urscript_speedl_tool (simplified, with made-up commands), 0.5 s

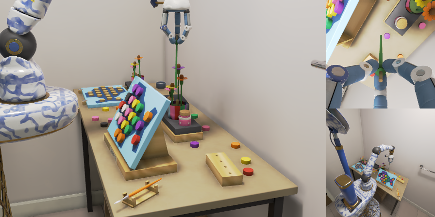R 43 163 1257, 0 100 -1, 92 0 40, 7, tips 0 -11 146, 10 6 147, -11 6 146. Base. Camera 535, 0 30 95, 100 1 0

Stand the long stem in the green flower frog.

speedl(in_tool([0.106, -0.021, -0.078, -0.01, -0.03, 0.20]), a=5)
rq_move(246)
set_thumb([0.000, 0.000, 0.000])
set_index([0.003, -0.003, 0.000])
set_middle([-0.001, 0.003, 0.000])
set_base([0.000, 0.000, 0.000])
